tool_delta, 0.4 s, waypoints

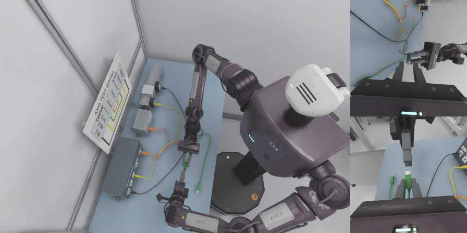R 9 1156 288, -18 60 -78, -98 0 22, 15. L -7 1139 227, 21 38 90, 8 -93 37, 24. Base. Camera 2149, -4 90 44, 100 4 0

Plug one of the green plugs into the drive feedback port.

R498515506490496509485 L534554447488513502500 B500500500
